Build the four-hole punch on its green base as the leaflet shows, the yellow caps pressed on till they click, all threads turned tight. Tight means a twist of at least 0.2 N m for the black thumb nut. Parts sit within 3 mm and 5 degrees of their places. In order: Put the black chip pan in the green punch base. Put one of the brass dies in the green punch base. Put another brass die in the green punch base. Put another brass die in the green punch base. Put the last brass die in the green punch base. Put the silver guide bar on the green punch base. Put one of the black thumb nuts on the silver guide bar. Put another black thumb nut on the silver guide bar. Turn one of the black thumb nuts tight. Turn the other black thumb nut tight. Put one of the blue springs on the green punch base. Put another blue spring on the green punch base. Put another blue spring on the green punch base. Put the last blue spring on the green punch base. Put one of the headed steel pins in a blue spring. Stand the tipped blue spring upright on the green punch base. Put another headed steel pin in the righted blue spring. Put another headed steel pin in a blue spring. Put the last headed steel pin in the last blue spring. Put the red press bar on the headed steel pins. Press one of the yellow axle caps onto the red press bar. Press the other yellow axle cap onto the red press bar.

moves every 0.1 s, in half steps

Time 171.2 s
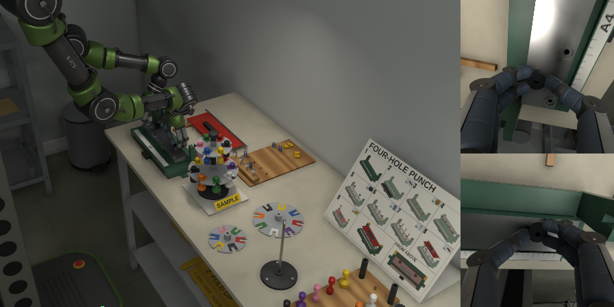C536 R461791666503600494561493421014t500483644i512515645m488513645e411709600 L440791700506600503416507447014t500517644i512486646m488486645e374701684

R504494502502646498500 L500494500500646502500
R504494500502646498500 L500494500502646502500
R504494500502644498500 L500494500502644500500
R504494500502630498500 L500494500502632500500
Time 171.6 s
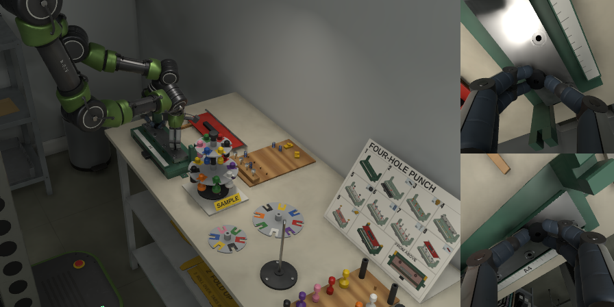C536 R462791666498600492498492400014t500483644i512515645m488513645e403712593 L440791700506600498401506511014t500517644i512486646m488486645e376701680

R504494500502608496500 L500494500502612500500
R504494500502574496500 L500494500504578500500
L500494498504544500500
hold
